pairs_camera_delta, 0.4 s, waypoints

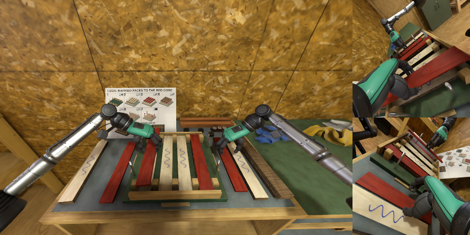R 245 157 550, 0 86 52, -100 1 -2, 55, tips 15 12 124, 23 82 125, 6 81 126, -10 40 66, -21 39 59. L -112 136 511, 18 84 51, -98 16 8, 41, tips 15 -19 124, 24 -75 125, 6 -75 125, -10 -43 56, -22 -42 50. Base. Head 0 26. Camera 870, 0 -85 -52

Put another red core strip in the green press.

R: position x=-9 y=+21 z=+12 rotation rx=+0.0 ry=+0.0 rz=+0.0 grip=-2 thumb thumb_x=+0 thumb_y=+2 thumb_z=+0 index index_x=+0 index_y=-1 index_z=+0 middle middle_x=+0 middle_y=-1 middle_z=+0 ring ring_x=+0 ring_y=+0 ring_z=+1 little little_x=+0 little_y=+0 little_z=+1 | L: position x=-3 y=+14 z=+10 rotation rx=-0.5 ry=+0.1 rz=-1.1 grip=-15 thumb thumb_x=+5 thumb_y=-43 thumb_z=-17 index index_x=-2 index_y=+24 index_z=-7 middle middle_x=-1 middle_y=+22 middle_z=-8 ring ring_x=+0 ring_y=+0 ring_z=+0 little little_x=+0 little_y=+0 little_z=+0 | base forward=+0 left=+0 turn_left=+0.0
